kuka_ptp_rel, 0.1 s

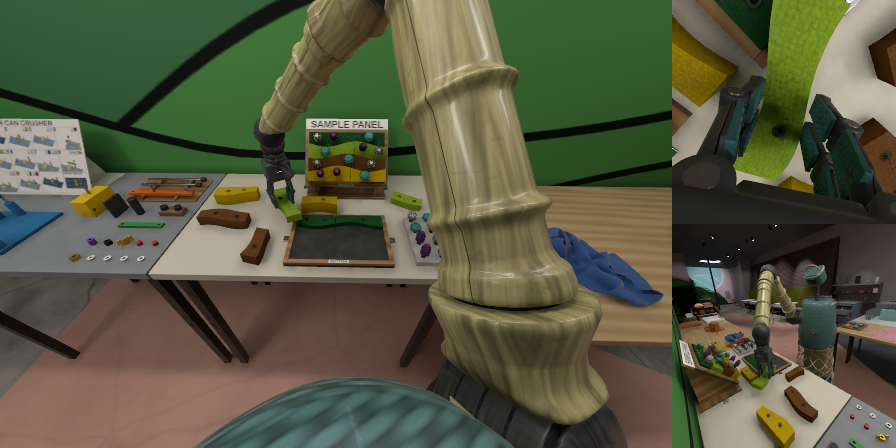R joints 141 9 14 95 -21 -49 18, 792 -179 85, 1 0 -100, -2 100 0, 45. Torso joints 528. Base. Head -28 41. Camera 125 -40 535, 67 -35 -65, -47 -88 0

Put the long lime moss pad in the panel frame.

PTP_REL {A1 1.40, A2 2.90, A3 0.76, A4 3.39, A5 -3.55, A6 0.53, A7 -7.40}
GRIP(34.9)
